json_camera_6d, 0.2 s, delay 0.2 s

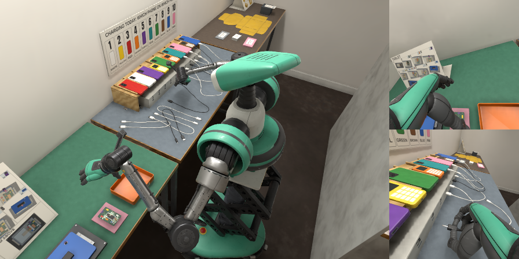R -110 -294 1591, -42 45 79, 53 -58 62, 0, tips 17 35 106, 20 56 108, 7 44 65, -9 41 58, -21 40 53. L -348 175 933, -6 56 83, 100 7 2, 96, tips 15 12 123, 21 -106 124, 4 -106 125, -13 -107 122, -28 -104 102. Base. Camera 1014, 6 -70 -72
{"right": {"position": [-0.110, -0.294, 1.591], "rotation": [-0.734, -0.679, -0.003, 0.533, -0.580, 0.616], "gripper": 0.000, "thumb": [0.017, 0.035, 0.106], "index": [0.020, 0.056, 0.108], "middle": [0.007, 0.044, 0.065], "ring": [-0.009, 0.041, 0.058], "little": [-0.021, 0.040, 0.053]}, "left": {"position": [-0.348, 0.175, 0.933], "rotation": [0.041, -0.827, 0.560, 0.998, 0.065, 0.022], "gripper": 0.096, "thumb": [0.015, 0.012, 0.123], "index": [0.021, -0.106, 0.124], "middle": [0.004, -0.106, 0.125], "ring": [-0.013, -0.107, 0.122], "little": [-0.028, -0.104, 0.102]}, "base": [0.000, 0.000, 0.000]}

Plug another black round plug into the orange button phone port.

{"right": {"position": [-0.084, -0.387, 1.640], "rotation": [-0.756, -0.654, -0.037, 0.492, -0.603, 0.628], "gripper": 0.000, "thumb": [0.020, 0.051, 0.096], "index": [0.022, 0.041, 0.098], "middle": [0.007, 0.045, 0.063], "ring": [-0.010, 0.042, 0.057], "little": [-0.021, 0.041, 0.052]}, "left": {"position": [-0.348, 0.175, 0.933], "rotation": [0.041, -0.827, 0.561, 0.998, 0.065, 0.023], "gripper": 0.096, "thumb": [0.015, 0.012, 0.123], "index": [0.021, -0.106, 0.124], "middle": [0.004, -0.106, 0.125], "ring": [-0.013, -0.107, 0.122], "little": [-0.028, -0.104, 0.102]}, "base": [0.000, 0.000, 0.000]}
